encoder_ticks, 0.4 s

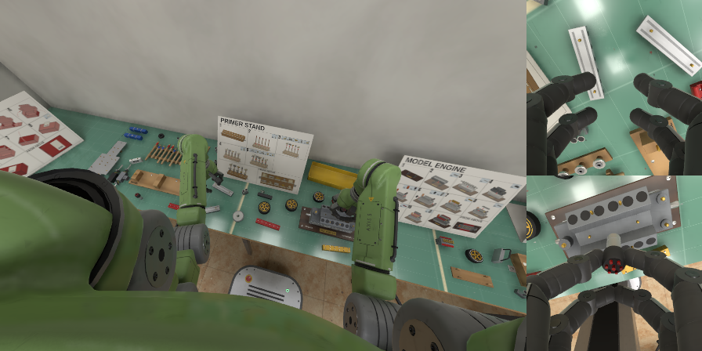R joints -1 -51 96 60 132 133 -122, 401 -190 192, 0 1 -100, -27 -96 -1, 13, tips 18 -14 146, 18 15 146, -18 5 142, -18 -5 142. L joints 23 -25 68 57 44 -125 -7, 428 339 110, -1 -1 -100, -88 47 0, 32, tips 19 24 146, 18 -24 146, -18 -24 147, -18 24 146. Torso joints 811. Base. Camera 98 18 843, 50 13 -85, 26 -97 0
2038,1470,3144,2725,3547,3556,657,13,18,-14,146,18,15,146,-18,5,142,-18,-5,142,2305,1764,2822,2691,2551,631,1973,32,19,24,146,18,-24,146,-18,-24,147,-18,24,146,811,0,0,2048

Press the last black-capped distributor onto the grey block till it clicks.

2037,1473,3143,2723,3546,3557,657,0,18,6,135,18,-16,129,-18,-15,131,-18,15,131,2477,1780,2829,2666,2540,641,2019,32,19,24,146,18,-24,147,-18,-24,147,-18,24,146,811,0,0,2048
